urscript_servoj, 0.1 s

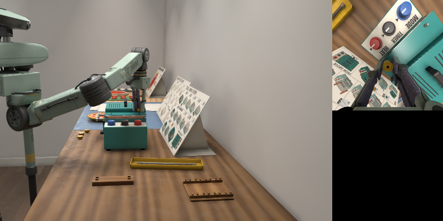R joints 6 109 -70 90 -70 109 -160, 592 334 184, 0 0 -100, -94 33 0, 24. Torso joints 616. Base. Camera 1199 -1028 473, -32 93 -20, 94 33 2
servoj([0.1078, 1.9034, -1.2247, 1.5750, -1.2158, 1.8992, -2.7870])
rq_move(204)
set_torso([0.616])
set_base([0.000, 0.000, 0.0000])

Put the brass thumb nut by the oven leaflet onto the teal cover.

servoj([0.1136, 1.8995, -1.2269, 1.5902, -1.2243, 1.8910, -2.7826])
rq_move(213)
